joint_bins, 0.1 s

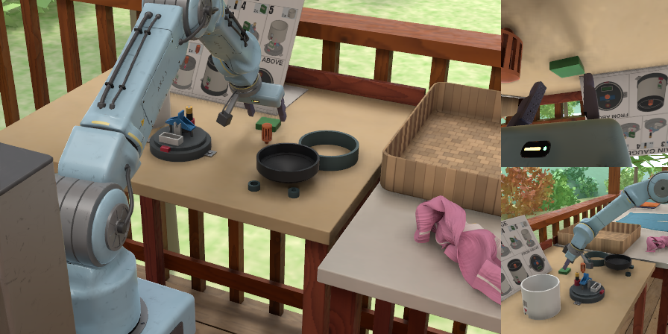R joints -7 56 0 74 -8 24 -2, 783 87 844, 50 5 -87, -9 100 0, 63. Torso joints 477. Camera -670 -627 1572, 79 39 -47, 44 -90 0

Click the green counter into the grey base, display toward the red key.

128 128 128 128 128 129 127 223 128
